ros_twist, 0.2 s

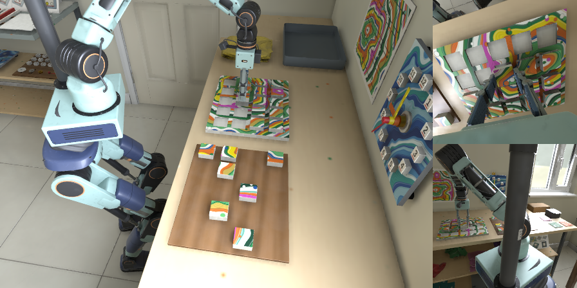R 534 51 66, 0 1 -100, 33 94 1, 47. Camera 270 -843 712, 13 70 -70, 98 -18 -1

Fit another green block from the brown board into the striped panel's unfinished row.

twist: {linear: {x: 0.000, y: 0.000, z: -0.015}, angular: {x: -0.03, y: 0.00, z: 0.00}}
gripper: {position: 0.039}
